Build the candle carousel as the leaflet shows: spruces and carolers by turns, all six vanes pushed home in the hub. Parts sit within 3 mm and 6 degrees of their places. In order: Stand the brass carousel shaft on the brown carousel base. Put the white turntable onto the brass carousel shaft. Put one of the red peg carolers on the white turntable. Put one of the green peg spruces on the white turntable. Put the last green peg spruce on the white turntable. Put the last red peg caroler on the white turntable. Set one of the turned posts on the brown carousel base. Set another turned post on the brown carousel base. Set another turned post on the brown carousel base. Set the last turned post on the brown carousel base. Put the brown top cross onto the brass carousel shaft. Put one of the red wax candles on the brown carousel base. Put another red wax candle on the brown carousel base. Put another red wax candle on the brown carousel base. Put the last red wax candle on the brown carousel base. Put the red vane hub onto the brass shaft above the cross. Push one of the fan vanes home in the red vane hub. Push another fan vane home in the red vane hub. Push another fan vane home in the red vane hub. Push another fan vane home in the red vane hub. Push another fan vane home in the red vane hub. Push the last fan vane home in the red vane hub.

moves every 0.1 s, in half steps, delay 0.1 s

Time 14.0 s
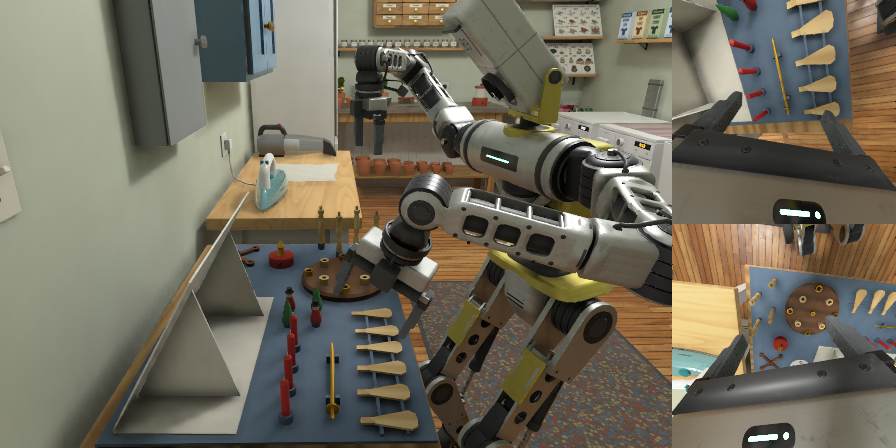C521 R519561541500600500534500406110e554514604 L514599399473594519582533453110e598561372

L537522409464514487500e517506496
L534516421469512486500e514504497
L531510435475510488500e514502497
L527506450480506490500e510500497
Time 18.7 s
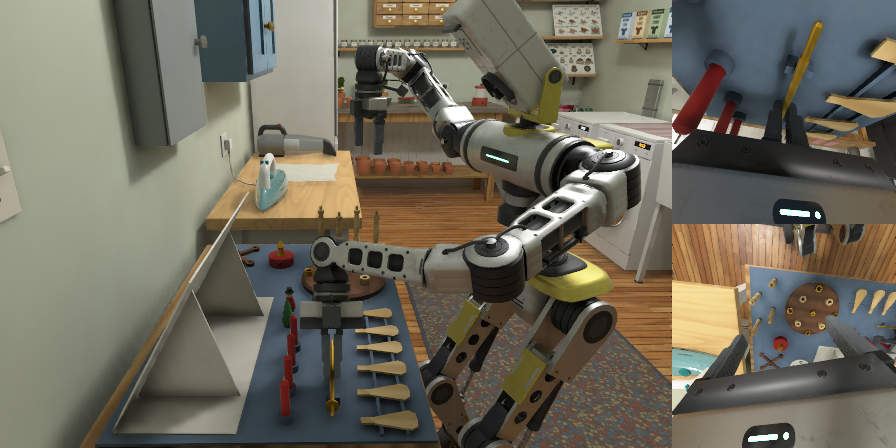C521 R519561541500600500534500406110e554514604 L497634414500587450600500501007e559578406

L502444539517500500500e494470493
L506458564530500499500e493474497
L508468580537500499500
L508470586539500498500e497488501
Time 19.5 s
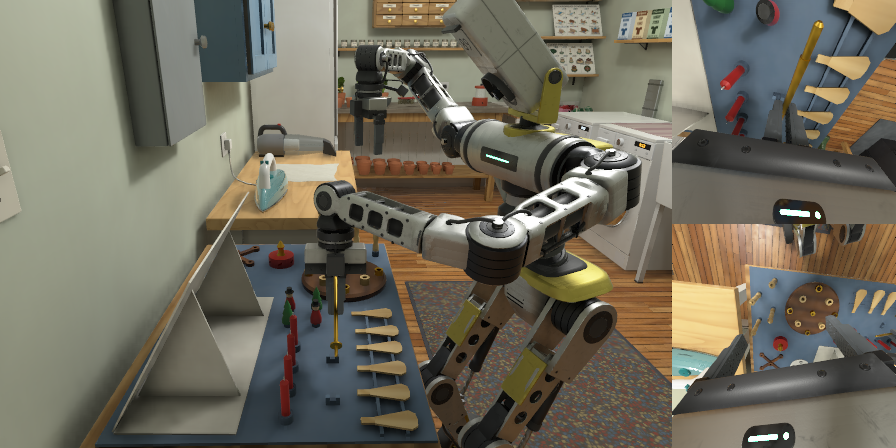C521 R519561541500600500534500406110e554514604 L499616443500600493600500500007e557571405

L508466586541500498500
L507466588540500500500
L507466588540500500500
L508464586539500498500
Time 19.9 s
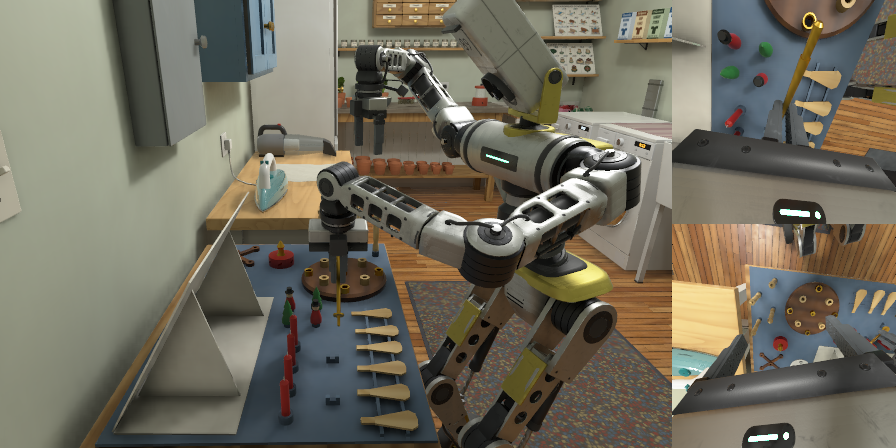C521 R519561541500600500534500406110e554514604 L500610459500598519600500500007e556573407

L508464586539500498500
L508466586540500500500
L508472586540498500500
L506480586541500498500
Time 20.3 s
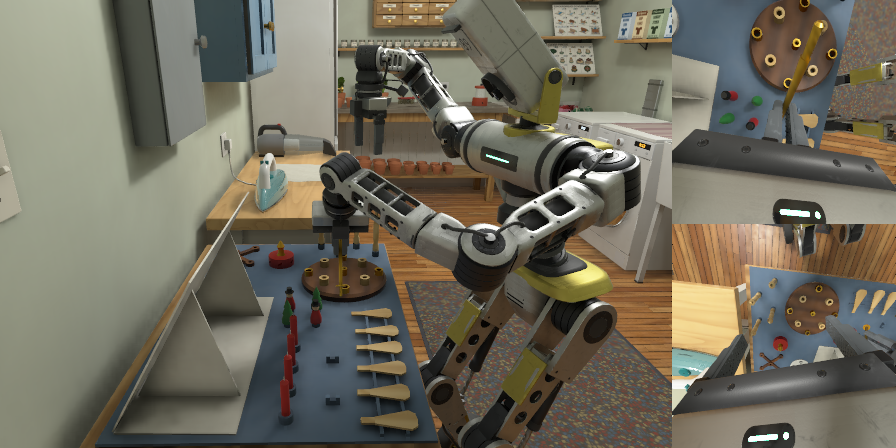C521 R519561541500600500534500406110e554514604 L501601480500587550600500501007e555579412

L506492586541500498500
L508502586540500500500
L509510585539500500500e516560536
L508514580539500500500
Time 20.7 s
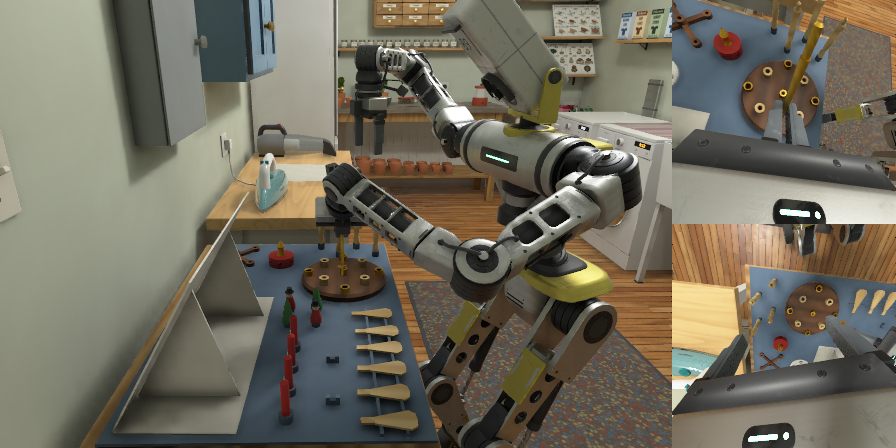C521 R519561541500600500534500406110e554514604 L502600499500568573600500501007e557589419

L504516568532498499500
L503512548523498500500
L502508529515500501500
L502502511
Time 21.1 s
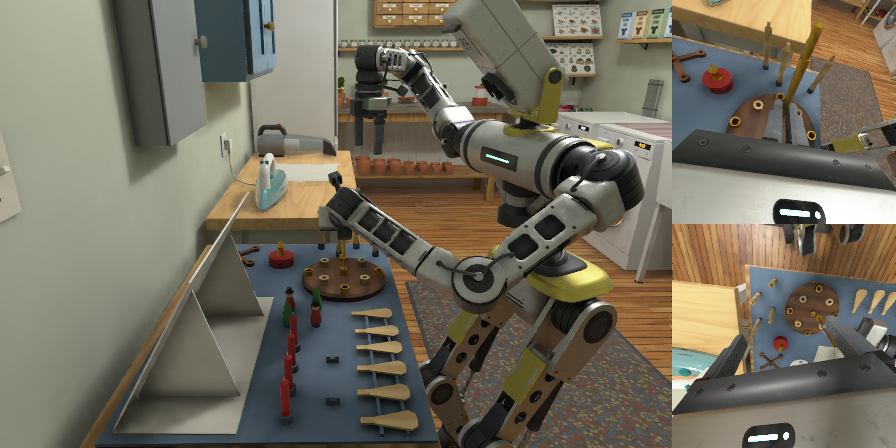C521 R519561541500600500534500406110e554514604 L503603512499552586600500501007e560597425

L501500503
hold
hold
hold
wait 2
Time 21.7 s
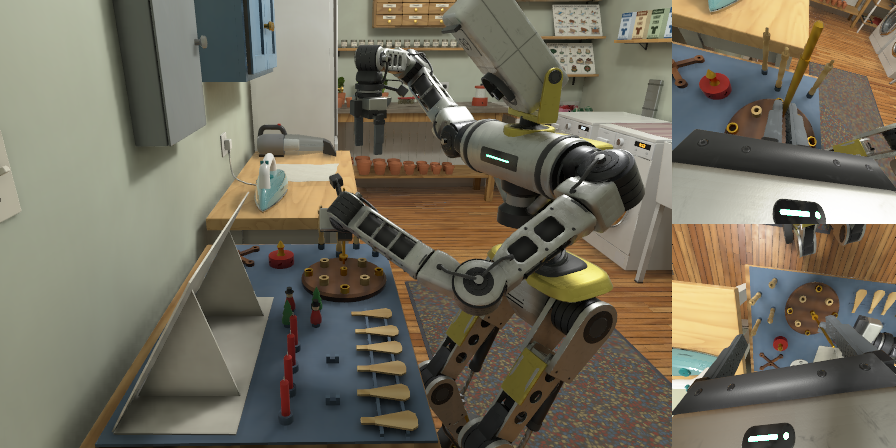C521 R519561541500600500534500406110e554514604 L503603512499550586600500501007e560597425

L501510498
L501518498
L500522500
L500518500
L500516500
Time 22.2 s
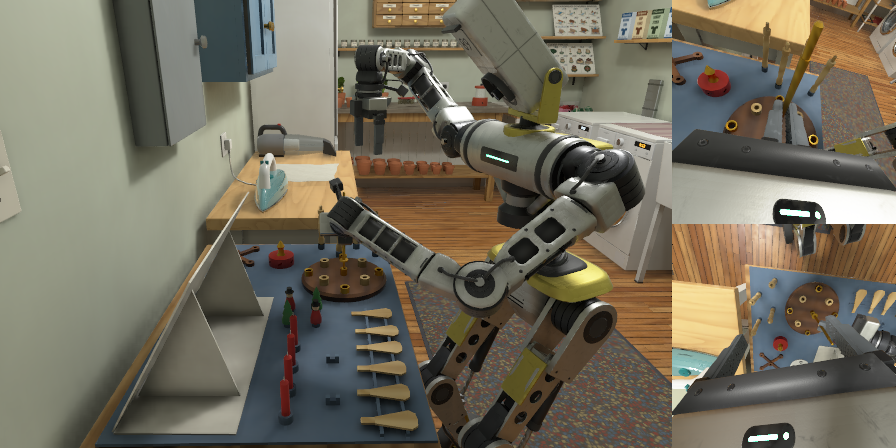C521 R519561541500600500534500406110e554514604 L503606512499550586600500501007e561598425

L500516500
L500516500
L500514500
L500508500
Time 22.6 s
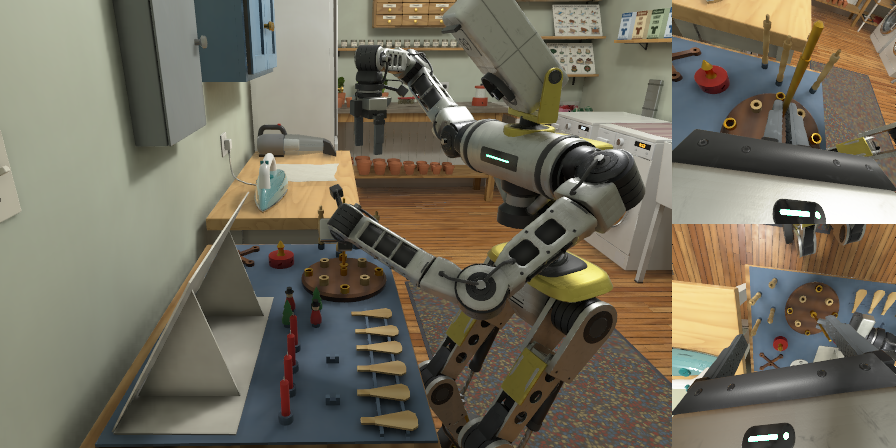C521 R519561541500600500534500406110e554514604 L503610512499550586600500501007e562600425

hold
hold
L500504500500500500515
L500504500500500500514
hold
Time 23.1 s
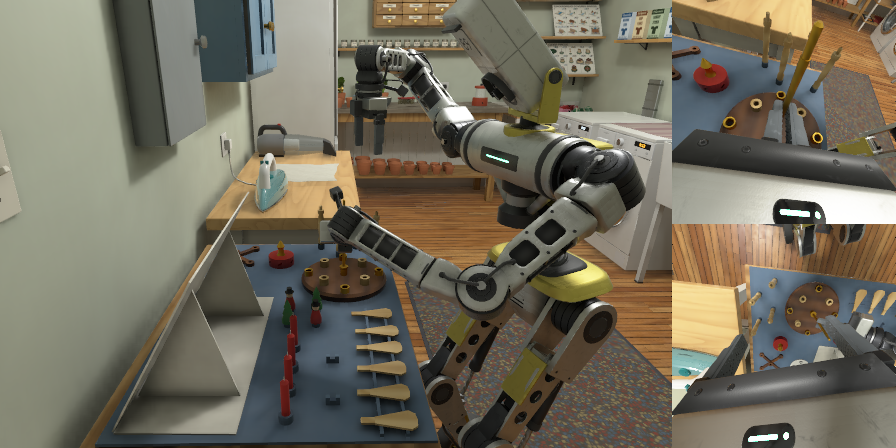C521 R519561541500600500534500406110e554514604 L503611512499550587600500501021e562600425

hold
L501494492
L499484474
L498476461
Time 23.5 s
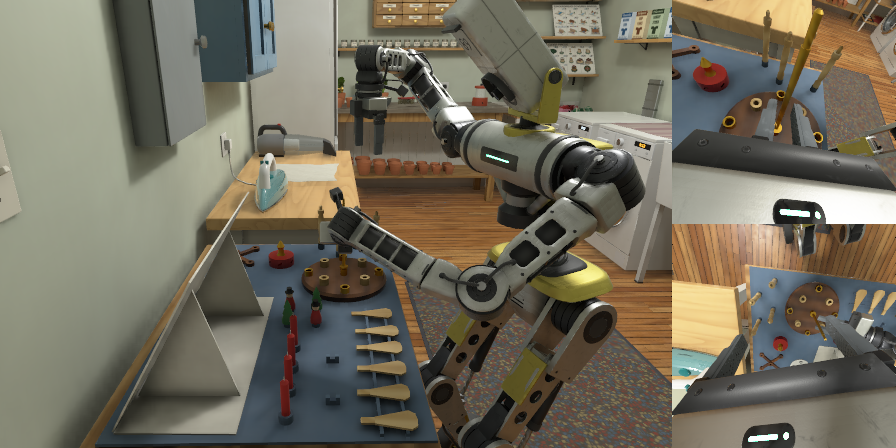C521 R519561541500600500534500406110e554514604 L503610511499550587600500501021e562600424

L498476459
L501482470
hold
hold
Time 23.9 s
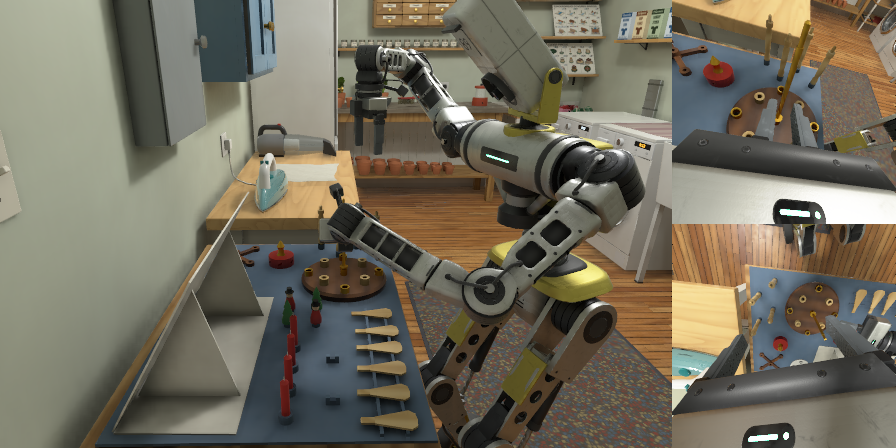C521 R519561541500600500534500406110e554514604 L503606504499550587600500501021e563598420

hold
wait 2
R497500501
R490496505497504503500
R481492510492508505500
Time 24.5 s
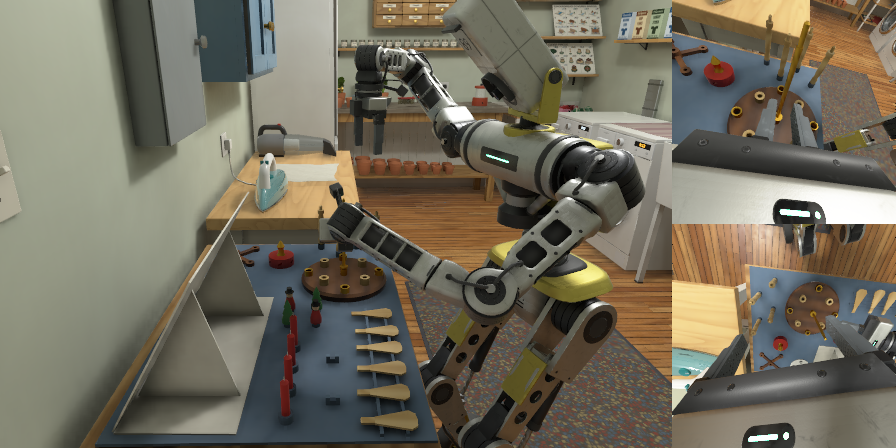C521 R519561541500600500534500406110e554514604 L503606504499550587600500501021e563598420

R472490517488510508500e512520519
R461488524485514511500e515526523
R452486531482516513500e515536527
R445486539478518513500e512548530
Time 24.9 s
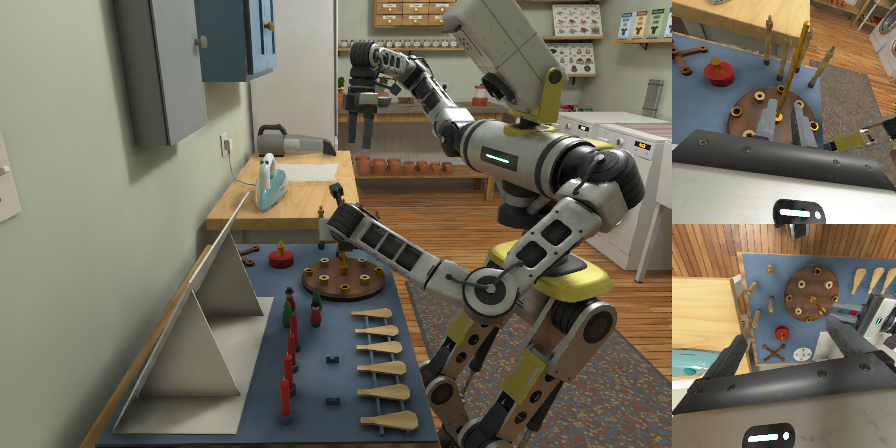C521 R510558546491599489524491403110e557520609 L503606504499550587600500501021e563599420

R438488545475522514500e509558533
R432492549473524515500e505566532
R429500552473524515500e500574528
R424508553474524514500e490578520
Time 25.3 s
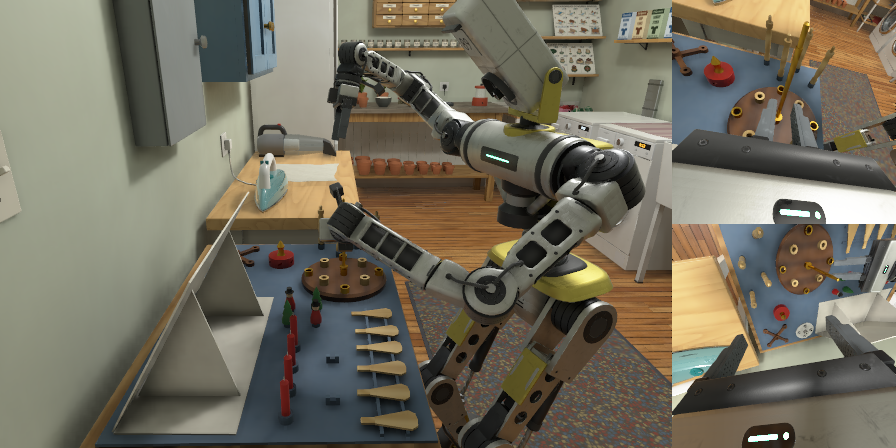C521 R498556555480594474512475404110e558530614 L503606504499550587600500501021e563598420

R421518551474522512500e481582512 L500500500
R415528543472520511500e472588506
R412538529475518510500e462588494
R410544511478514507500e447584482
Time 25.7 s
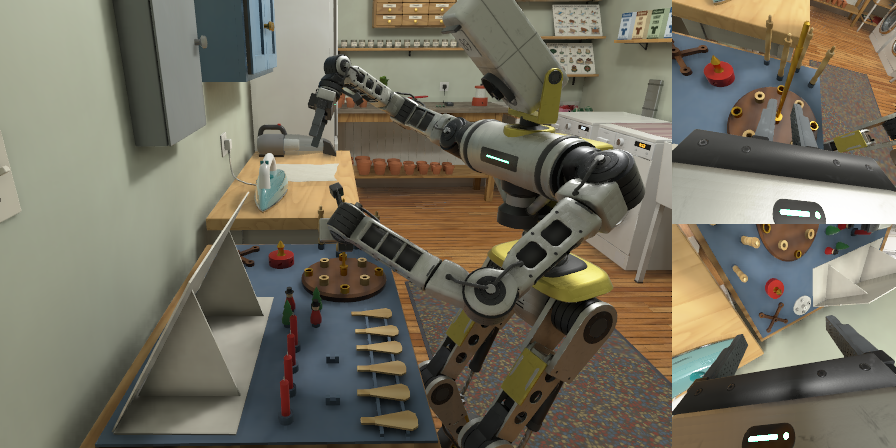C521 R479562565467584457499455411110e552552617 L503606504499550587600500501021e563598420

R408550493483512504500e439574470
R406548471488508504500e429564456
R406544449492504503500e424552446
R407540430498500506500e420534435
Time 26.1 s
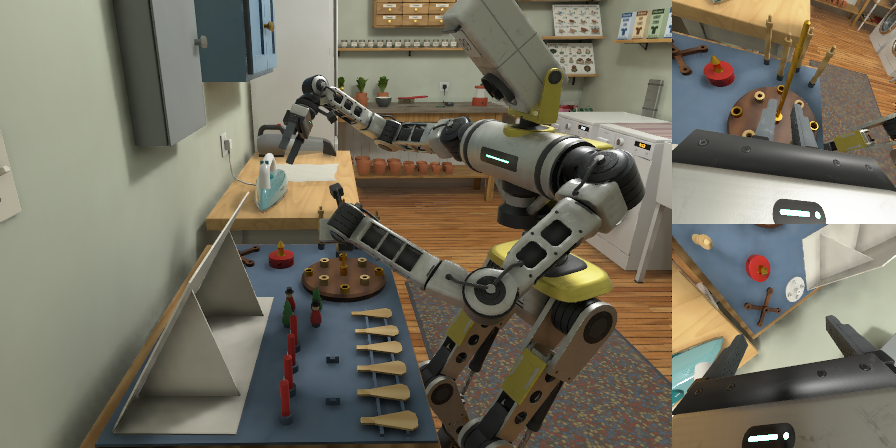C521 R459572559463579451495445416110e537567608 L503606504499550587600500501021e563598420

R410534415504498506500e421522427
R416526404512496507500e422506419
R422518400519498507500e427492415
R431510401524498509500e433482411
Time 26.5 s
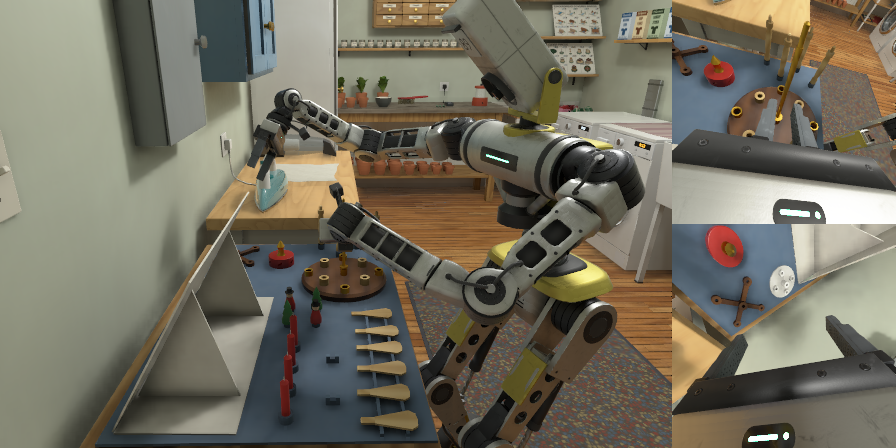C521 R441578540461581456499452412110e521568590 L503606504499550587600500501021e563598420

R438502408527500512500e443472414
R446494417531502514500
R453484427532504516500
R460476436532504518500
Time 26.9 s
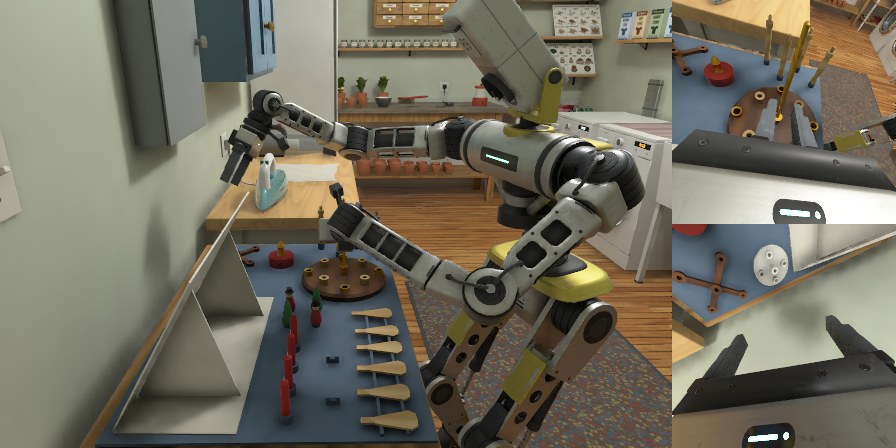C521 R431578523454584472502469405110e512564576 L503606504499550587600500501021e563599420

R465470446529504520500
R471466457527504519500e484462445
R477466464523504517500
R483468472520504516500
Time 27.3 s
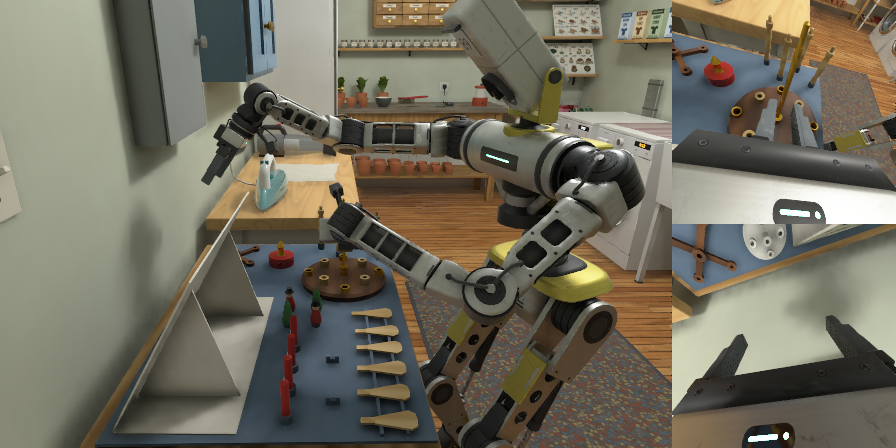C521 R424570511441580492502492400110e507554559 L503606504499550587600500501021e563598420

R489474479515502512500
R492480486510502508500
R497490492505500504500
hold
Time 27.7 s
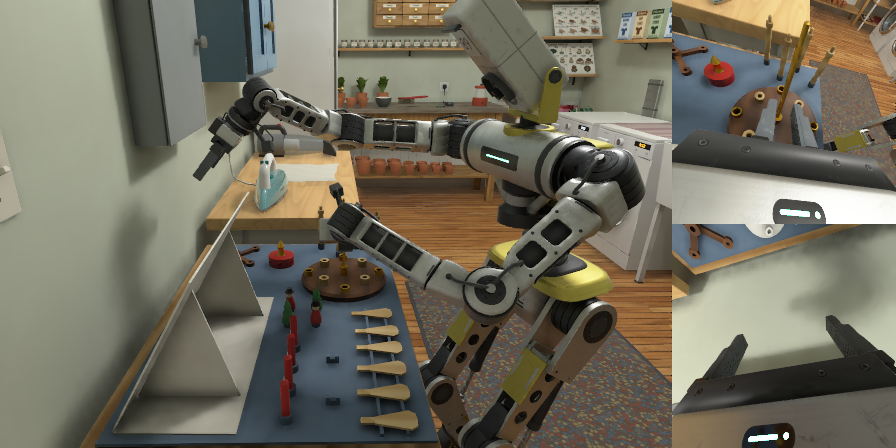C521 R422566508436577499501500400110e507551554 L503606504499550587600500501021e563598420

hold
R500506500494506498460 L507500481498500499500
R502516501489512494460 L514498458496500500500
R502526501483518489460 L521498433494500500500
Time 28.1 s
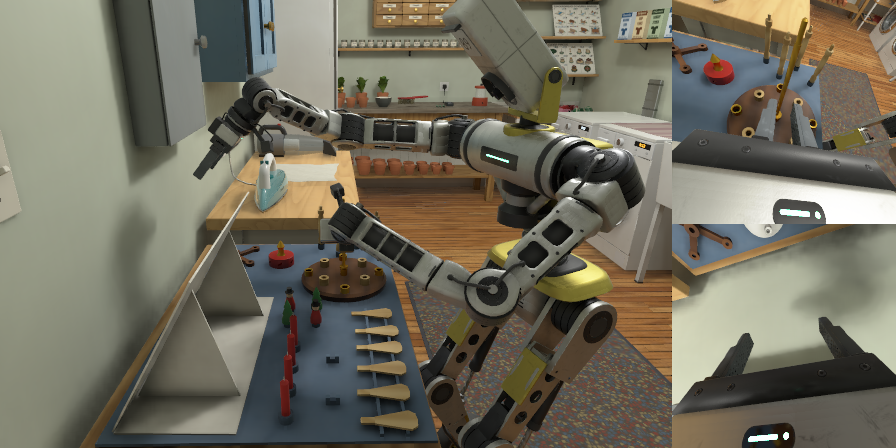C521 R422568508437578499497496400070e506552553 L505606500499552586600500501021e564598416

R502530501479522488463 L527496418494500500500
R502534501475524486500 L531496407492500499500e538500439
R503536499473524486500 L533496401491502501500e540498440
R502536501473526486500 L535498402489502500500
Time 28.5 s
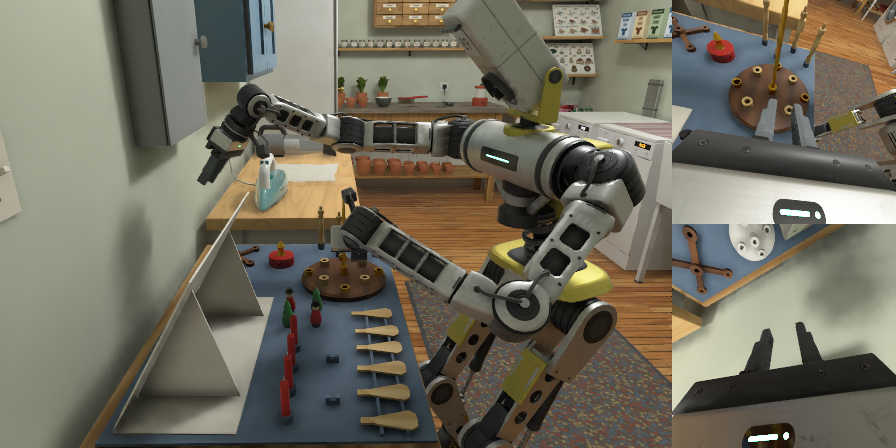C521 R422574508444583496481483403033e506553552 L511605484499556583600500501021e570598407

R502534501475526486500 L535496402490500498500
R503534499475524486500 L534496399492500499500
R503536499473524486500 L534496399492502499500
R501536498473526486500 L533496401489502500500
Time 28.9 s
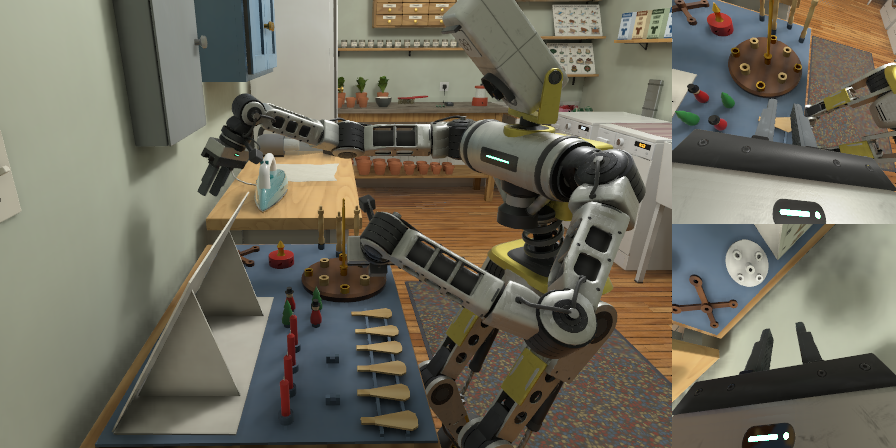C521 R423581508452587490461468413033e506557551 L518604462499561579600500501021e580596394

R500536500475526486500 L533496401489500500500
R501532498475524486500 L533498401492500499500
R502534501473526486500 L533496401492502499500
R503534499473526486500 L531496407492502499500
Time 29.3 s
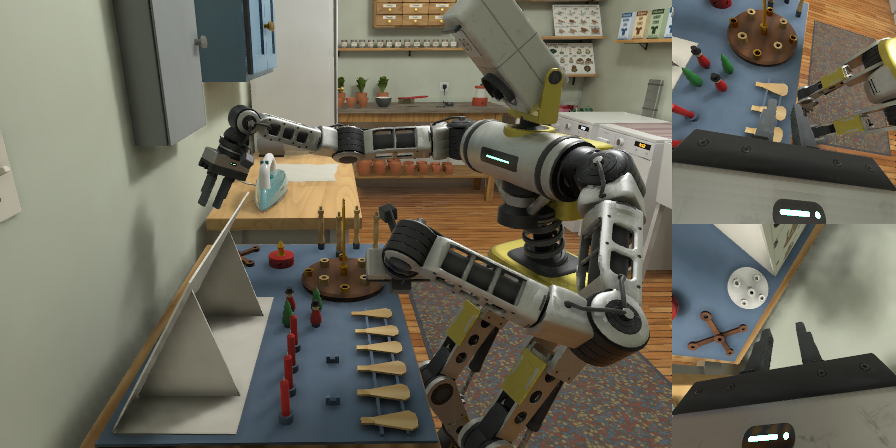C521 R423589508460589480440458432033e506561551 L527603439499567574600500501021e594590382

R500534500476526484500 L528496414492500499500
R501532498475524486500 L522498436494500500500
R501532498473524486500 L514500456494500500500
R500534500473526486500 L508500479
